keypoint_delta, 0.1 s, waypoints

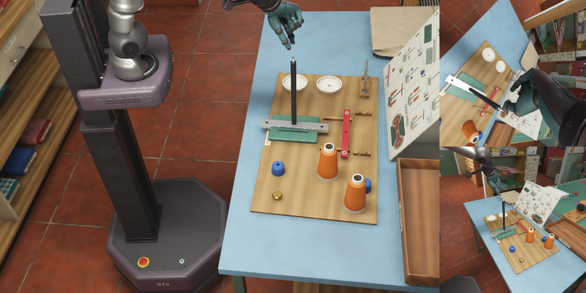R 97 873 1194, 32 87 -38, 34 27 90, 14, tips 15 26 124, 15 67 125, 7 43 74, -10 40 66, -22 39 59. Base. Camera 1186, -8 73 68, 99 11 0

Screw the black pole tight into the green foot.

R520470453476530550453523565t500499500i500501500m500500499r500500500l500500500 B500500500
